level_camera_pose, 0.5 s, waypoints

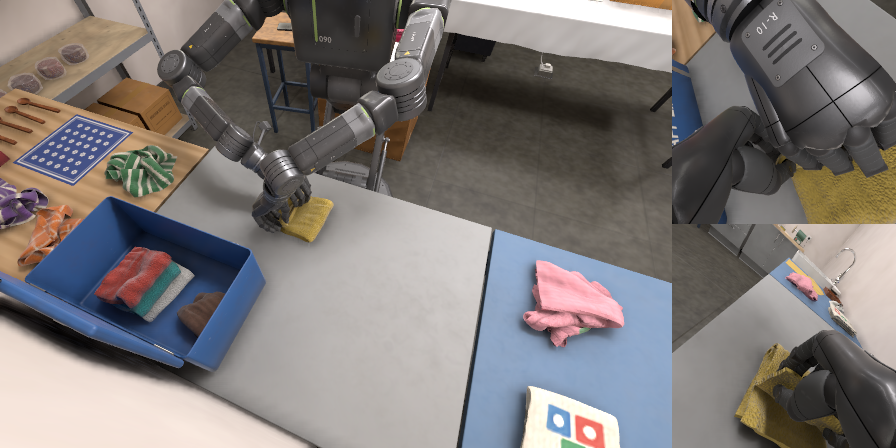R -100 695 546, 28 95 -11, 88 -30 -35, 3, tips 15 42 122, 20 61 126, 3 59 126, -13 54 122, -28 55 109. L -143 694 463, 28 95 -11, 89 -30 -35, 0, tips 16 -42 123, 20 -58 126, 4 -54 125, -13 -50 122, -28 -51 109. Base. Camera 1514, 0 84 54, 100 0 0
R475674387528595489588470465003t500500500i500500500m500500500r500500500l500500500 L464674366528595489589470465000t500500500i500500500m500500500r500500500l500500500 B500500500

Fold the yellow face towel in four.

R474674387529595488588469465000t503517492i500484494m501492497r500499500 L464674366529595488589469465000t502479491i500516494m500506497
